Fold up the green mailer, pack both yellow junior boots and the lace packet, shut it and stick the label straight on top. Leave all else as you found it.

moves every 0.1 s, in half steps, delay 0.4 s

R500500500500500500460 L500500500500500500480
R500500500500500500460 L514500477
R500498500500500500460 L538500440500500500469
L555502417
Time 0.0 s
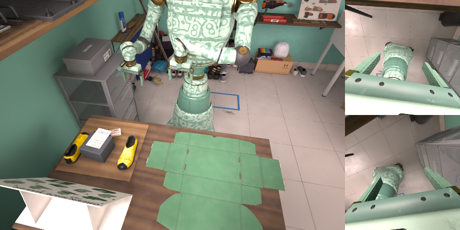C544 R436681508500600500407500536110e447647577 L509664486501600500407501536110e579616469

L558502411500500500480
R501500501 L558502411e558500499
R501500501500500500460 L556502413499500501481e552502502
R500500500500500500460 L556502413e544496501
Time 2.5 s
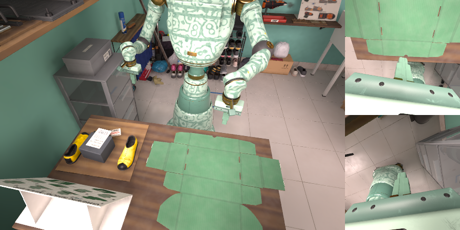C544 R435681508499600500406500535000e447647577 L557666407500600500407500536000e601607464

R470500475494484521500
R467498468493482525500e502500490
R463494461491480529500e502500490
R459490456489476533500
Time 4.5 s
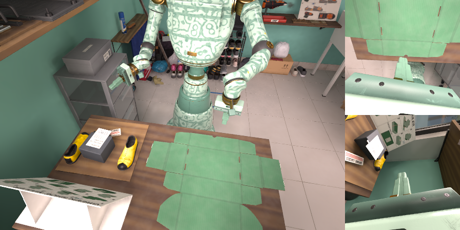C544 R428638440445508417517404479000e457648556 L557666407500600500407500536000e601607464

R632462459492448603500e480478465
R628486473492450606500e480474465
R623514485494450604500e478474466
R612534500492448603500e478472466
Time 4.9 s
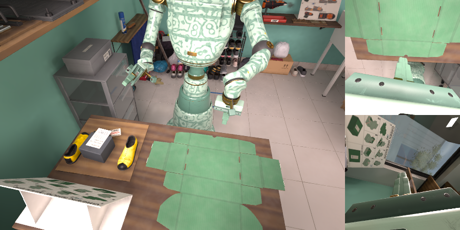C544 R452623426481481404574433498000e456645549 L557666407500600500407500536000e601607464

R594558510494448602500e477470467
R571572520495448597500e479468468
R548586527497448596500e481468469
R525594534499450592500e480468472
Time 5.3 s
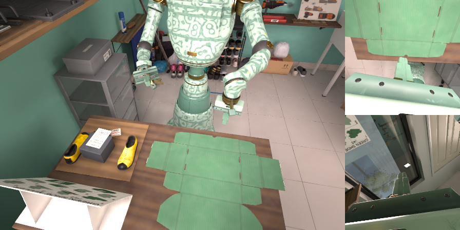C544 R479622420533483407594504533000e451639541 L557666407500600500407500536000e601607464

R499596538500450588500e482468473
R476594542503450582500e482468473
R456588544505450578500e485468474
R439578543508454573500e487468477
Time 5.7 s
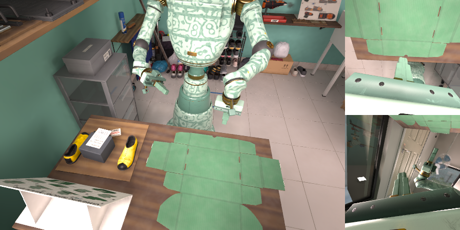C544 R493639424566519427549562561000e448633535 L557666407500600500407500536000e601607464

R429564544511456567500e487468477
R422550542513458563500e490468477
R421536538513460558500e493470477
R424520532514462552500e496470477
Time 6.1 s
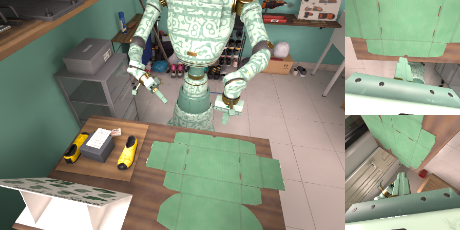C544 R485661434561566456475568568000e444626530 L557666406500600500407500536000e601607464

R430508527514464546500e497470476
R436498522513468542500e499470477
R444492518513472536500e501474480
R451486514512476532500
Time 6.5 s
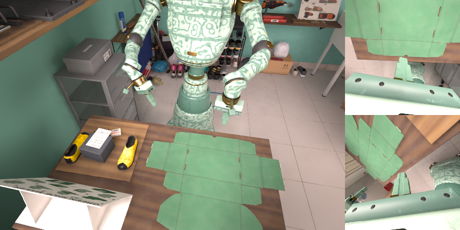C544 R469670442536591479431541559000e442620526 L557666407500600500407500536000e601607464

R457486511511480528500
R467484508507486520500
R476488506508490515500
R483492505505494509500
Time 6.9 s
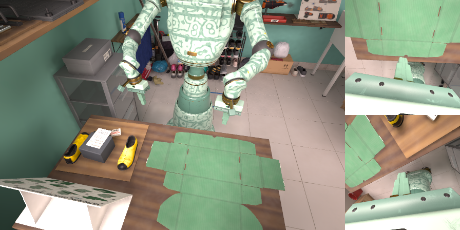C544 R456669446512599494411514544000e442615522 L557666407500600500407500536000e601607464

R491494502501496504500
hold
hold
hold
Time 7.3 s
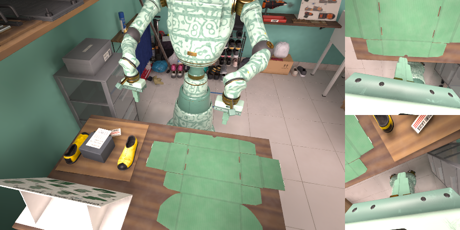C544 R450666448501600500407501537000e442612520 L557666407500600500407500536000e601607464

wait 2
B501501500
B503501501
B505502502
B507504503
B510505504
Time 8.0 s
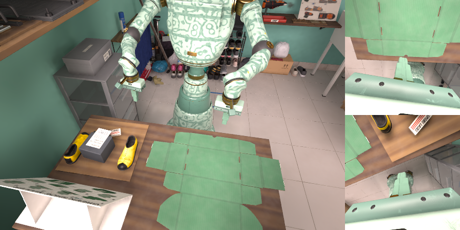C544 R450666448500600500407500536000e442611520 L557666406500600500407500536000e601607464

B512506505
B514507506
B516508506
B517509507
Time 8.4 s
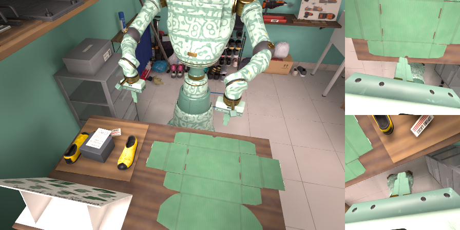C544 R451666444500600500407500535000e442612515 L558666404500600500407500536000e602607461

B519510508
B520511508
B521511508
B523511509
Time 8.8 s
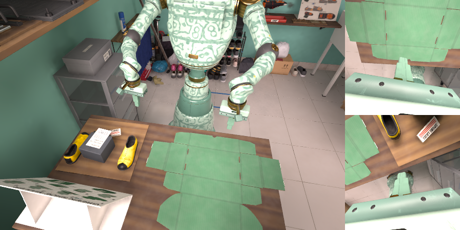C544 R454666435500600500406500534000e444612506 L562666397500600500406500534000e605607454

B524512510
B524513510
B524513510
B525513510
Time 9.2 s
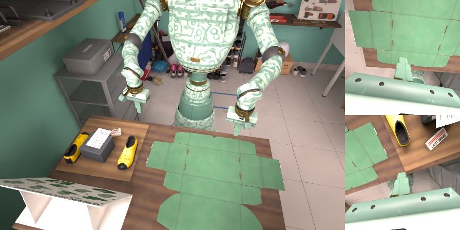C544 R459666423500600500405500531000e447612493 L568666387500600500405500532000e609607446

B525512510
R500500500 B524512510
B524513510
B524512509
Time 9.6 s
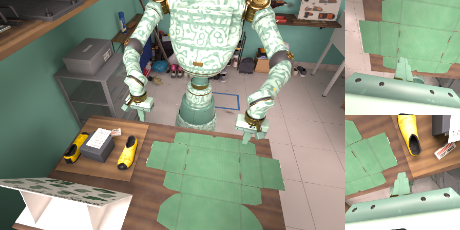C544 R465666407500600500404500528000e451611478 L576666375500600500404500528000e615607436

B523511509
B522511509
B520511508
B519510507
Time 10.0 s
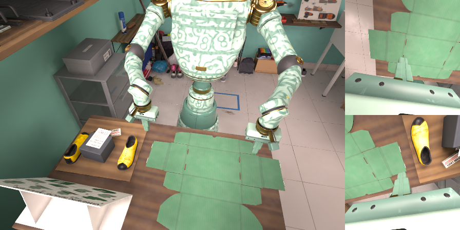C544 R472666392500600500403500525000e455611463 L583666364500600500403500525000e620607426

B518509507
B516508507
B514507506
B512506505
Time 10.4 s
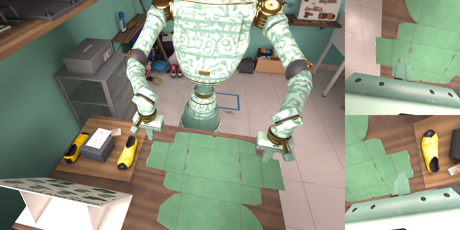C544 R477666381500600500403500523000e459612451 L589666355500600500403500523000e624607418

B510505504
B507504503
B505503502
B503502501
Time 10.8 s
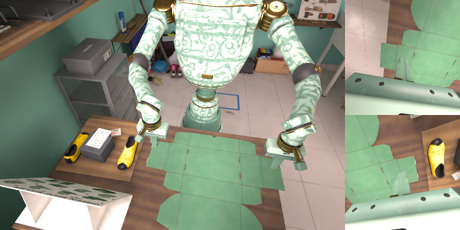C544 R481666373500600500402500521000e462612442 L593666349500600500402500521000e628607412

hold
hold
hold
R500504500 L500504500
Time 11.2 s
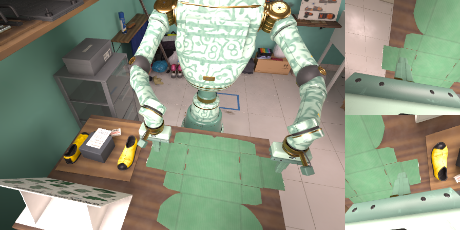C544 R483666369500600500402500520000e463611439 L595666346500600500402500520000e629607410

R500518500e500522500 L500518500e500522500
R501534501e496542498 L501534501e503542497
R500546500e496552498 L500548503e503552497
R499550499e497550497 L500550500e500550497
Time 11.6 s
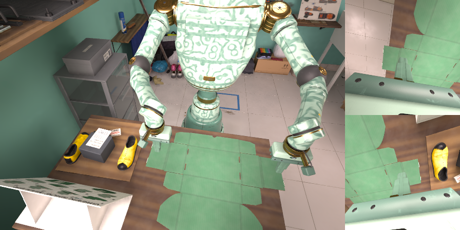C544 R483666369500600500402500520000e463612439 L596666346500600500402500520000e629607410

R500546503e496546498 L500544500500500500500e502546496
R500538503e493544498 L500538500e504542496
R500536500e493542495 L501536501e507542496
R500536500e492542494 L500534500e509542495
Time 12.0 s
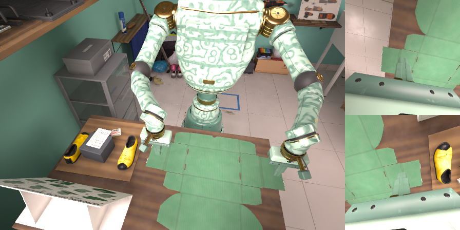C544 R483675369500600500402500520000e463622439 L596675347500600500402500520000e630618410

R501536501e490544495 L500536500e509542495
R500538503e490544495 L499536501e509542495
R499536501e489540494 L500536503e509540495
R500528500e486536493 L501530501e510538494
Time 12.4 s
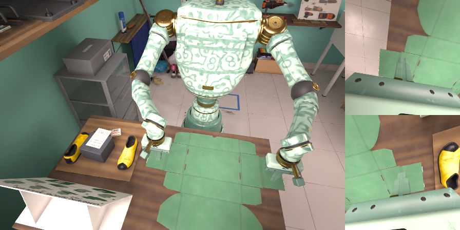C544 R483685369500600500402500520000e461631438 L596685346501600500402501520000e631627409

R501516501e482530492 L500518500e513530491
Re488512495 L500504500
hold
L500496503
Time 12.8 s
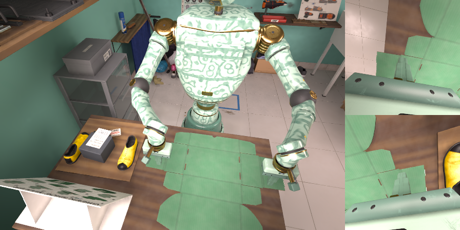C544 R483693369500600500402500520000e458641437 L596693347501600500402500520000e633636408

hold
hold
R504544489500498500500 L503526497
R507582478500496500500 L504550496500498500500
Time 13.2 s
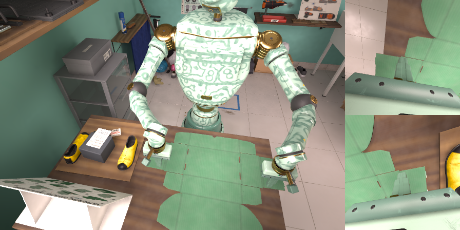C544 R483693369500600500402500520000e457642437 L596693346500600500402500520000e634638407

R507578481 L504558496
R505552488 L505554493499498501500
R502532493499500501500 L504550496
R502520496 L503542497
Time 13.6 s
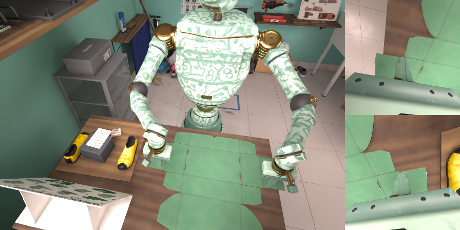C544 R484700368501600500402501519000e462644436 L596697346500600500402500520000e633640408

L503530497
L502522496
L500512497
hold
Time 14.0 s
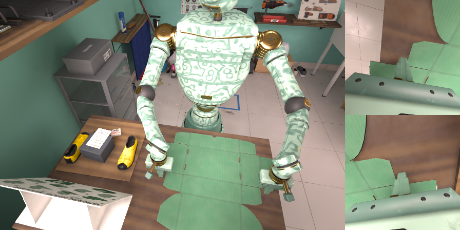C544 R484710365500600501402500519000e467645434 L597709345500600500402500519000e629643409

hold
R507508496 L494510500
R513506497 L489508499
R519506494 L483508499
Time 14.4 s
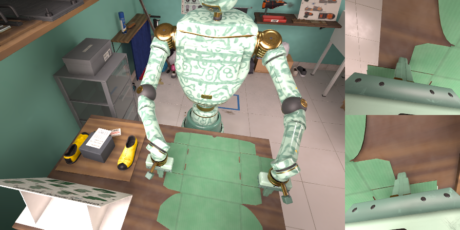C544 R484710365500600500402500519000e467645434 L597711345500600500402500519000e628644409

R520502496499500496500 L479504500500500506500
R516492497498500483500 L480494502502500517500
R507480499495500467500 L484480503505500533500
R513470499487500452500 L486470502503498548500
R518470500481502442500 L483468505500498561500
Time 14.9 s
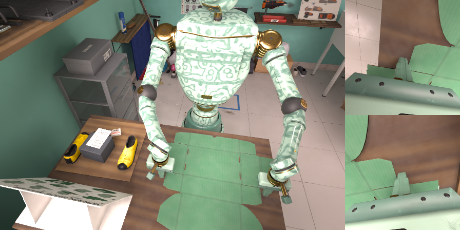C544 R487710364500600500402500519000e469645433 L596711345501600500402501519000e627644408

R529474496478504439500 L473472505499498565500
R537476494479504443500 L464476505498496561500
R547478493480506456500 L454478506497494548500
R543480494483510475500 L456480507494492529500
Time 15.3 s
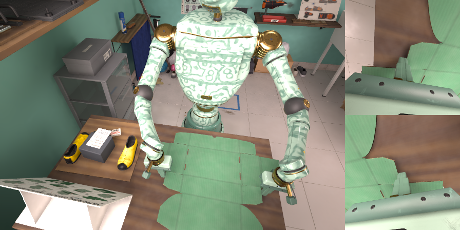C544 R488705364531595491407533518000e459648440 L594707345468595503407468517000e634645411

R543478494487510498500 L455476510487490506500
R550480493490508519500 L448482511484490485500
R554486492498504537500 L444488512486494467500
R556488491504502547500 L444490512490498453500
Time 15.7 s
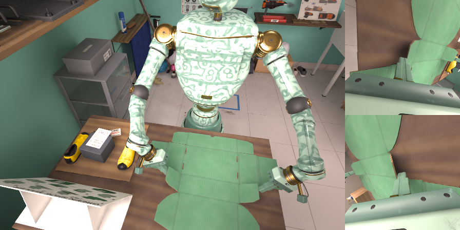C544 R495700362557578476423561515000e456655448 L587702346438578499423438515000e638649417

R556502491508500554500 L445500511491500447500
R554516492508500554500 L444514509491500447500
R547528493507500547500 L451528508492500454500
R537542494506500537500 L463538506494500463500
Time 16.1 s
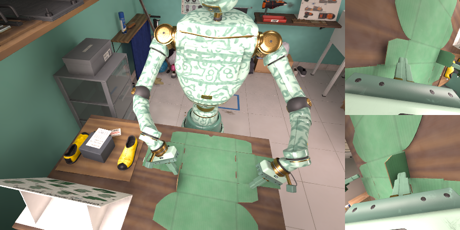C544 R506697361540587472413546516000e461653443 L576699349452587488412455516000e638649416

R526538496504500526500 L477538504496500474500
R516532500502500514500 L486532505497500487500
R507520502 L493518504499500496500
hold
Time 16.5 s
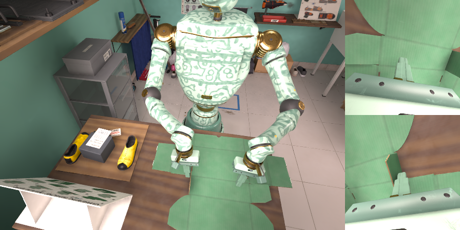C544 R517702358505597478402510518000e479647432 L565703350487597481402490519000e623648410

R500502503500500500500 L500500500
hold
hold
hold
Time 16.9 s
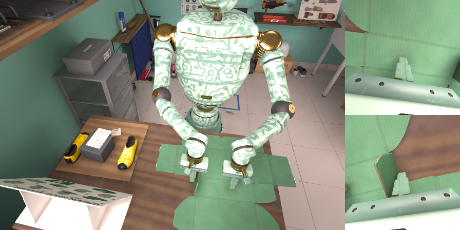C544 R519707358496598480402500519000e485647431 L562709351496598480402500519000e619650410

hold
hold
hold
R500498500
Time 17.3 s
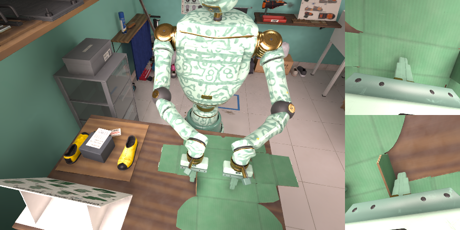C544 R519707358496598480402500519000e485647431 L562709351496598480402500519000e619650410

hold
hold
hold
hold
hold
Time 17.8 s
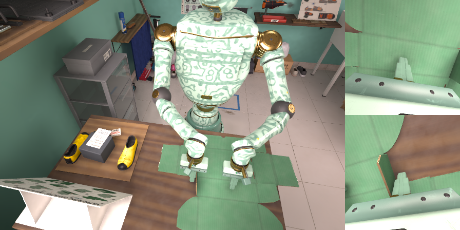C544 R519707358496598480402500519000e485647431 L562709351496598480402500519000e619650410

hold
R506494500 L504494502
R531466499503500500500 L532470503501498499500
R557434498506498500500 L562444504504498499500
R553416506507498499500 L578432506506498500500
R528414523507498499500 L579434511507498499500
R483432544507498499500e453504501 L578440522507498499500
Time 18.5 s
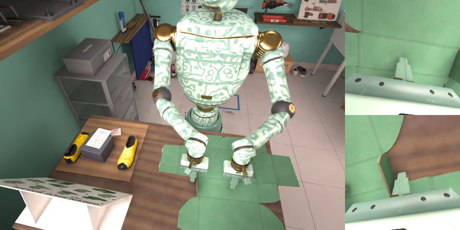C544 R524702357497598481402500518000e487645430 L567705351497598480402500518000e621649410

R445454562507498499500 L580448533507498499500
R434476577507498499500 L582460542509498498500
R439492586508498501500 L580470552
R450512595510498499500 L575486564507498499500
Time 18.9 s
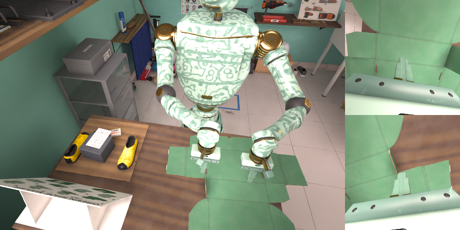C544 R526686364498599485401500517000e486642428 L584691354497599484401499516000e637643411

R458524601510498499500 L569502575509498498500
R461530601511498501500 L562516582509498498500
R464532601511498501500 L554524586507498499500
R470536599510498499500e447526558 L551528585507498499500
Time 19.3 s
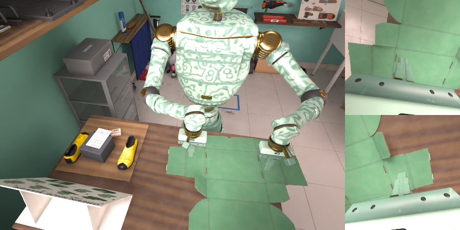C544 R516685380499599489401501515000e467649436 L599686364498599488401499515000e654637419

R476544596510498499500e459532563 L551530585507500499500
R488562586510498499500 L546534585509500498500
R500574569507498499500 L539542583509498498500
R503566543506498500500 L525560574507498499500
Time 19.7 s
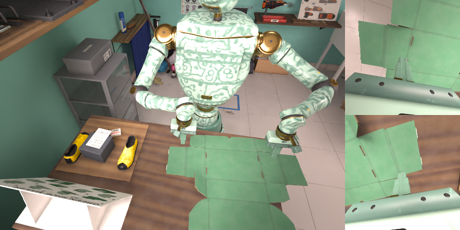C544 R508693405500600495401500513000e454654448 L614691384499600493401500514000e669632432

R500548518 L513570560506498500500
R500532503 L505562536
R500520500 L501548513503500500500
R506510500 L500532503
